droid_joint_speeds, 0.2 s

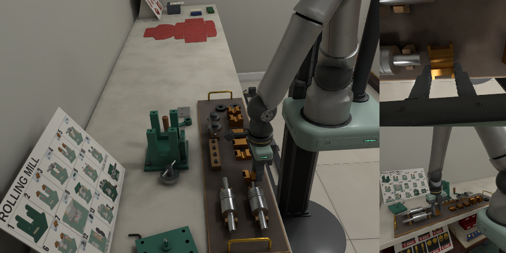R joints 26 26 -28 136 31 24 6, 255 -271 51, 0 0 -100, -100 -5 0, 33. Torso joints 513. Base. Camera 973 -439 718, -83 -3 -56, 1 100 -7

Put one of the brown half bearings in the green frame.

[-0.17, -0.38, -0.53, -0.18, -0.56, 0.55, 0.24, 0.79, -0.001, 0.000, 0.000, 0.00]
